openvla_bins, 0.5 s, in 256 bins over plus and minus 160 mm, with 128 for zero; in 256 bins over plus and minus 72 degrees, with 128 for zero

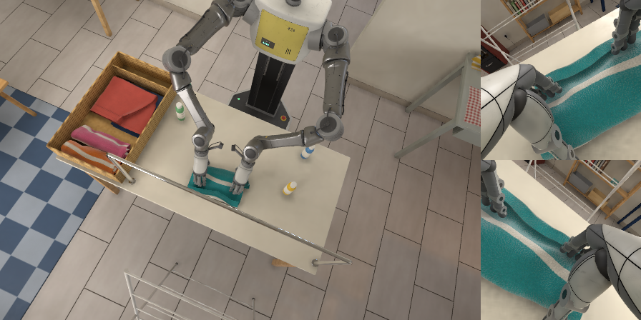R -175 64 1439, 1 29 96, -21 94 -28, 104, tips 9 -10 133, 25 112 135, 7 113 136, -12 113 132. L -23 99 1442, -18 24 95, 27 -92 28, 104, tips 9 10 133, 25 -111 135, 7 -113 135, -12 -113 132. Base. Camera 2218, 10 -34 -93

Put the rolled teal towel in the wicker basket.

127 131 133 127 128 128 240 128 130 128 128 126 129 128 126 128 128 126 128 127 131 133 128 128 128 238 128 124 128 128 130 129 128 130 128 128 132 128 128 128 128
